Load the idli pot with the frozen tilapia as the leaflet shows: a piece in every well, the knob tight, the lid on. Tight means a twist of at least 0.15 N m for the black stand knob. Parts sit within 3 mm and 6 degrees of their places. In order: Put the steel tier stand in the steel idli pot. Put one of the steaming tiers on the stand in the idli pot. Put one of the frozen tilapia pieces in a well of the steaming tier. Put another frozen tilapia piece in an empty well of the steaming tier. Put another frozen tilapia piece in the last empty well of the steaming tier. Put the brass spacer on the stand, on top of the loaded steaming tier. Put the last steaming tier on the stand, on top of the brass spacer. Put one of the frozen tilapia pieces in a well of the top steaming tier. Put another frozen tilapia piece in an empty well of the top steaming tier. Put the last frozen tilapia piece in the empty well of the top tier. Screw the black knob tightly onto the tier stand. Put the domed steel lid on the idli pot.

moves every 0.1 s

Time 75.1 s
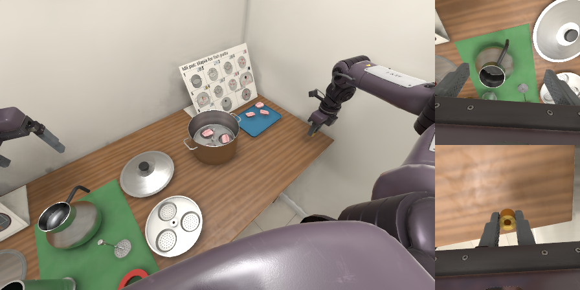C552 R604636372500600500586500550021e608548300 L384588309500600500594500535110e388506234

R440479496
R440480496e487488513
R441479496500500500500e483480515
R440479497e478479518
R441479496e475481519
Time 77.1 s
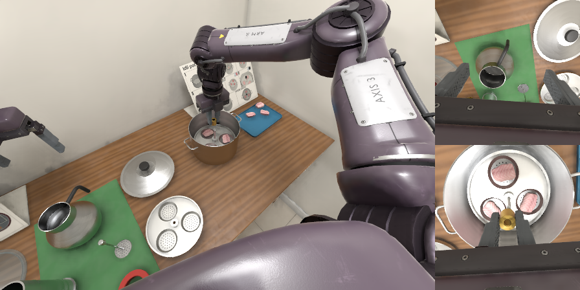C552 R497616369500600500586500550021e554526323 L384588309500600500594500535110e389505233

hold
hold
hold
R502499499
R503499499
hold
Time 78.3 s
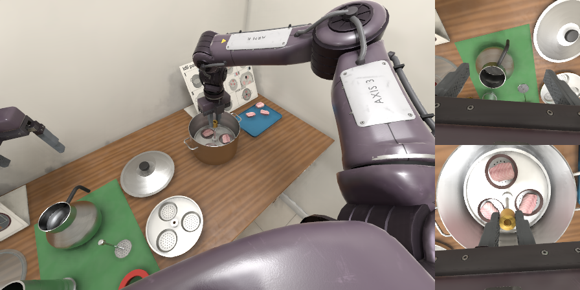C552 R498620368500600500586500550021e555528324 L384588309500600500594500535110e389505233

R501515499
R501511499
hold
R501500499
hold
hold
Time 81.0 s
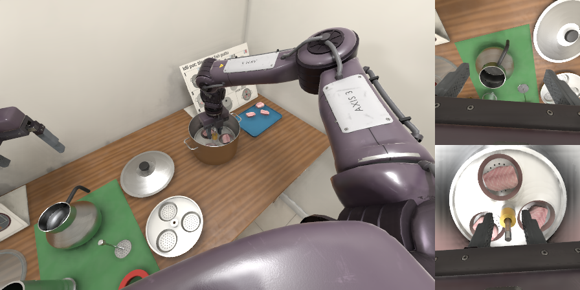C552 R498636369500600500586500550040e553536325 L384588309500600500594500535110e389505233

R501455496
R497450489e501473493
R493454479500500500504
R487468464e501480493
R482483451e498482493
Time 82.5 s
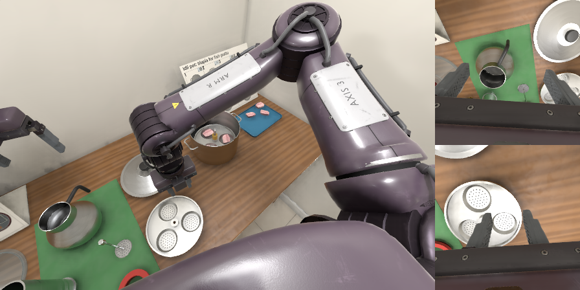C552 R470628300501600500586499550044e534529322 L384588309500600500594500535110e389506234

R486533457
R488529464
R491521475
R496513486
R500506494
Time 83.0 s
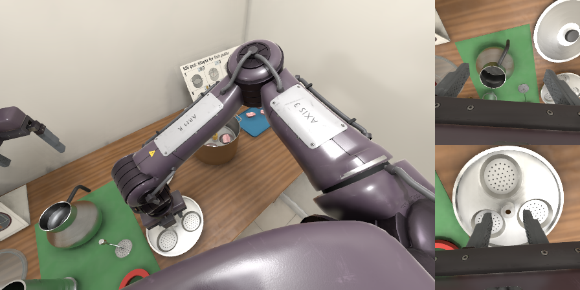C552 R464642284500600500586499550044e519539319 L384588309500600500594500535110e390505234

R501501498
hold
hold
R502503500500499500500
R504508500
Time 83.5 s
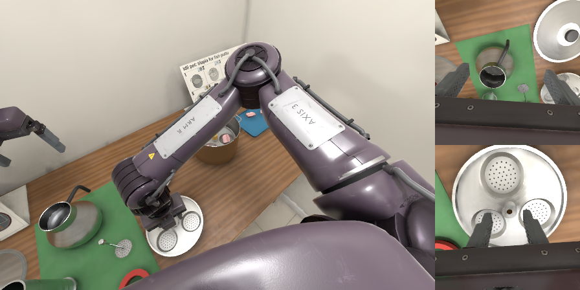C552 R464644283500600500586500551044e518540319 L384588309500600500594500535110e389505234

R504513499
R503516499
R502514500
R501509500
R501504500
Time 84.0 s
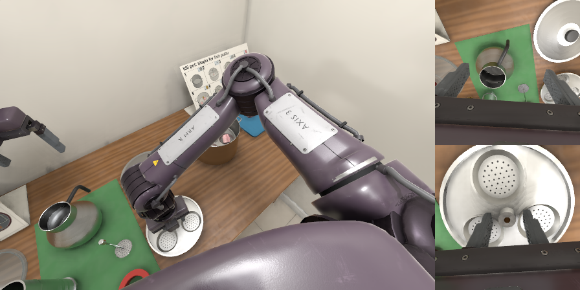C552 R465651283500600500586500551044e517545319 L384588309500600500594500535110e389505234

R501501499
hold
R501499499500500500469
hold
R501500499
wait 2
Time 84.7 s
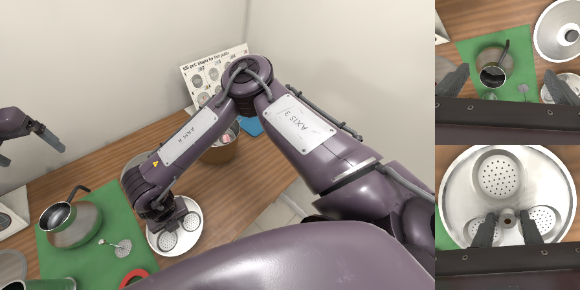C552 R465652283500600500586500551029e517545319 L384588309500600500594500535110e389505234

hold
hold
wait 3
R502492500
R502483502
R505470508e513478504
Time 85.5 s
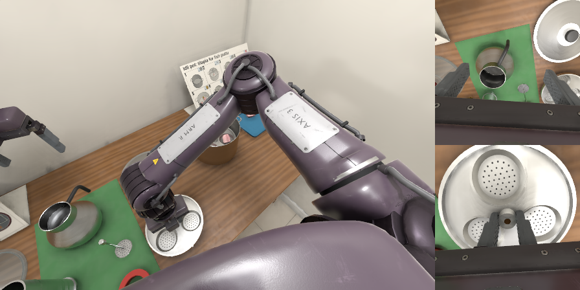C552 R465648283500600500586500551024e518543319 L384588309500600500594500535110e390505234

R508458516e521470505
R512455528e531471507
R516458539e540473508
R518460544e541475505
R519461546e538477501
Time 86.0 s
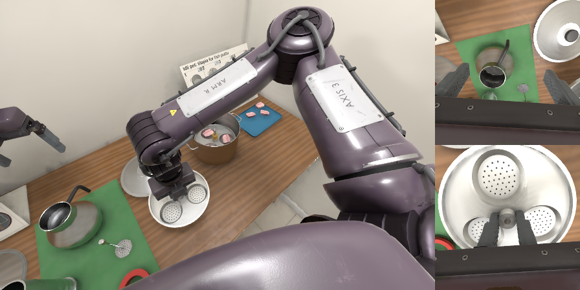C552 R472625301500600500586500551024e536527322 L384588309500600500594500535110e389506234

R519465547500500500500e535481499
R520471550e531486498
R521480554e526491498
R523489556e520496498
R523495557500499500500e514499499
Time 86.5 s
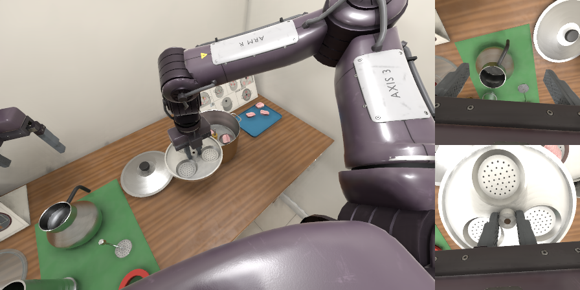C552 R483612330500600499586500551024e553520321 L384588309500600500594500535110e389506234

R523498558
R523499557
R523500555
R520499549
R517500539
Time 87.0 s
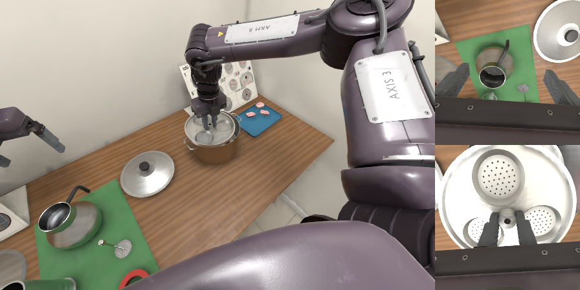C552 R494612358500600499585501552024e556522321 L384588309500600500594500535110e389506233

R511503525
R506505513
R503503504
hold
hold
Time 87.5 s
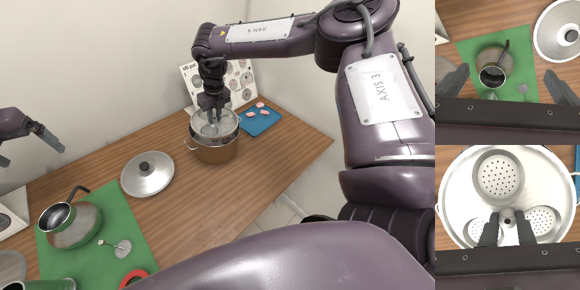C552 R498614368500600499585500552024e554523322 L384588309500600500594500535110e389506233

hold
R501499499
R501502499
R501507499
R501511499
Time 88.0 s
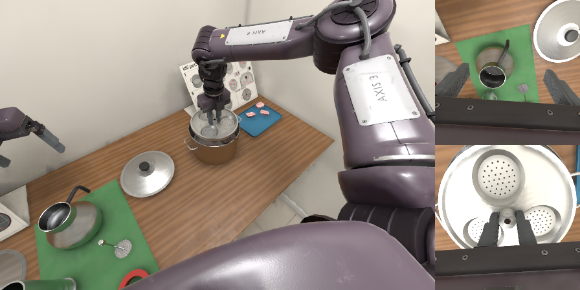C552 R498616369500600500585500552024e554524322 L384588309500600500594500535110e389506233

R501515499
R501516498
R501512498
R501507499
hold
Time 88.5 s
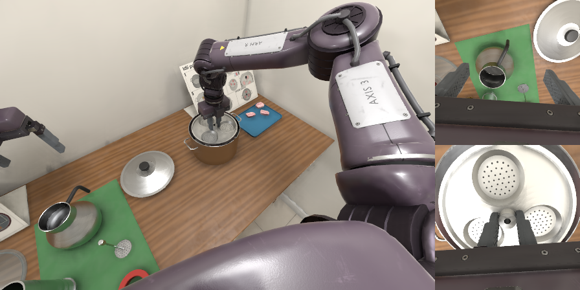C552 R498623368500600499585500552024e553528324 L384588309500600500594500535110e389506233

hold
hold
R501502499
R501507499
R501512499
R501515499
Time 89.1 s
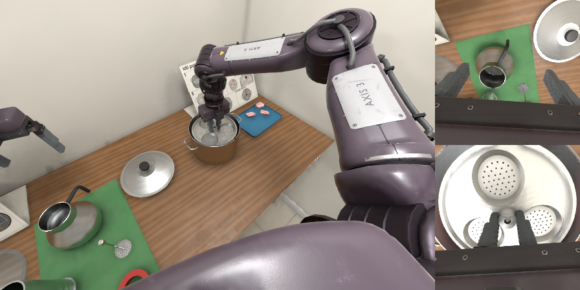C552 R498627368500600499585500552024e553530324 L384588309500600500594500535110e389506233

R501513499
R501509499501500500518
R501504499
hold
hold
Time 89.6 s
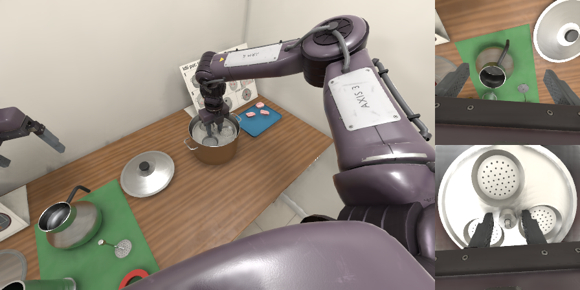C552 R498631368500600500585500552042e553532325 L384588309500600500594500535110e389506233

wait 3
R501499499
hold
hold
R501494499
R501487499
R502475499e498486496
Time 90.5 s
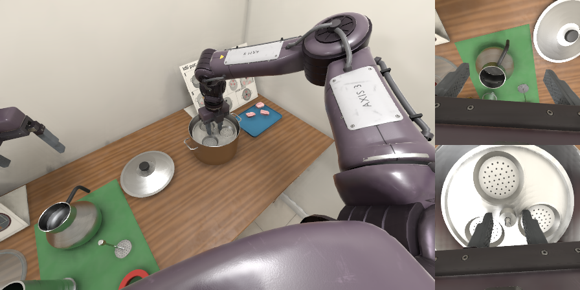C552 R498628369500600500585500552042e553531324 L384588309500600500594500535110e389506233

R506467499
R516467501
R526474502
R534484503
R537492504
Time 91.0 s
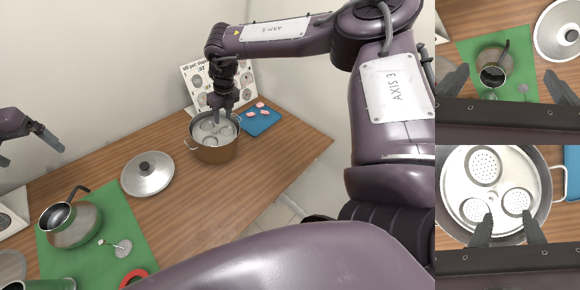C552 R508614370500600500585500552042e562522321 L384588309500600500594500535110e389506233

R528497503
R517499501
R508499500
hold
hold
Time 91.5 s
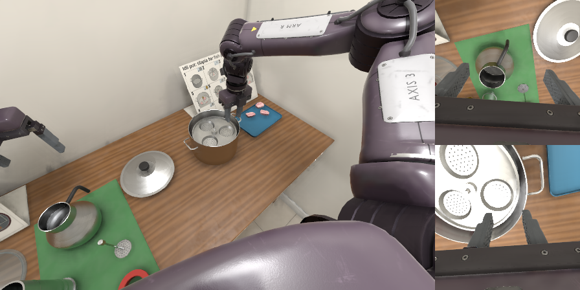C552 R517613371500600500585500552042e568522319 L384588309500600500594500535110e389505233

hold
B500499501
R501499499 B504494505
B512483513
B520471522
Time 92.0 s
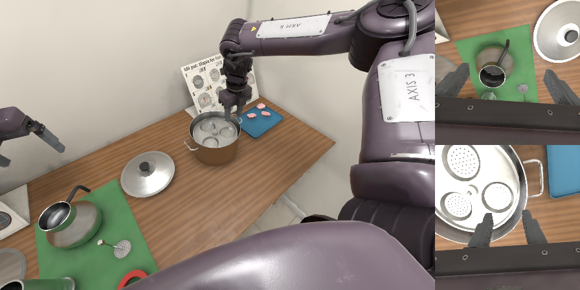C551 R517612372500600501585499552042e569522321 L384588309501600501594499535110e390506236

B527462529
B532456533
B534453536
B533454536
B530458533
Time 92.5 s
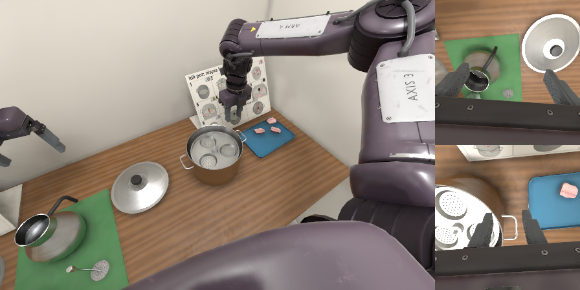C552 R516613371500600500585500552042e567522319 L384588309500600500594500535110e388505233

B525466528
R499498496500500500500 B518475520
B510486511
hold
hold
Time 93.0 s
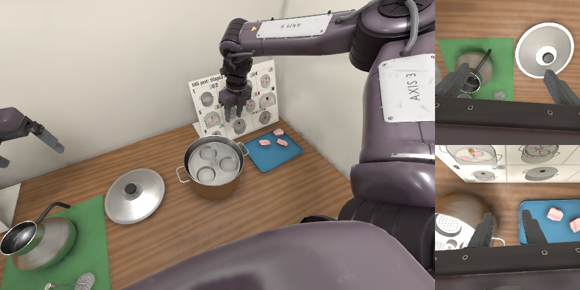C552 R516613370500600499585500552042e567522318 L384587308500600500594500535110e388505231

hold
hold
hold
hold
R501500500
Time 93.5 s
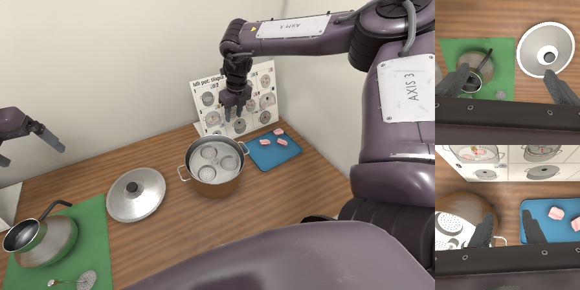C552 R517613371500600500585500552042e568522320 L384588309500600500594500535110e389506234

hold
hold
hold
R505502499500502500517
R510505500500505500500
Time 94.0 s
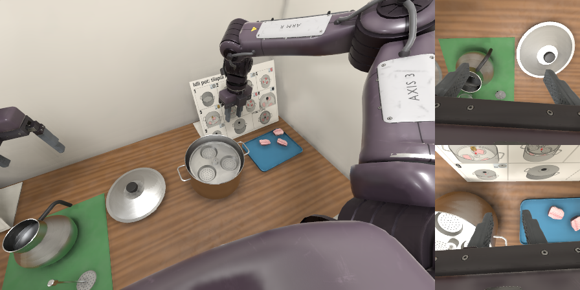C552 R517613371500600500586500551042e569522320 L384588309500600500594500535110e389506234

R519509500500510500500
R529512499500514500500
R539517499500519500500
R547521500501523500500
R551524500500526500500
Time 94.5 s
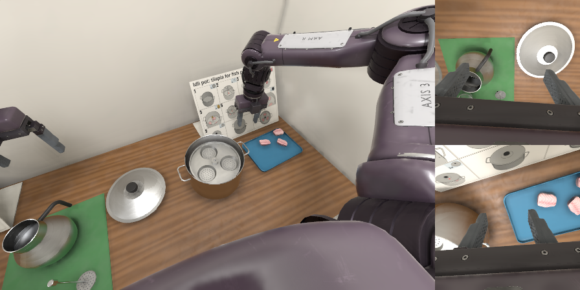C552 R532620371500600500596500527059e581528317 L384588309500600500594500535110e389506233

R552525499500527500500
R552525500500527500500
R551525500500526500500
R549523500501526500500
R547522500501525500500e519523490
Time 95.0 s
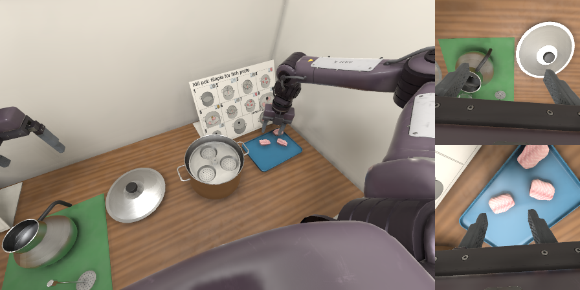C552 R563636371500600500596500471059e597538310 L384588309500600500594500535110e389506233

R540518499500520500500
R532515499500516499500
R519511500500510499500
R510508499500505500500
R503503498501502500500
